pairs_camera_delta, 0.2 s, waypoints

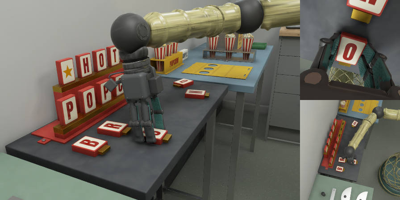R -1 72 650, 18 94 28, 39 -33 86, 49. Camera 320, -2 -93 -35

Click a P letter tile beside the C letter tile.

position x=+0 y=-1 z=+0 rotation rx=+0.0 ry=+0.0 rz=+0.1 grip=-10
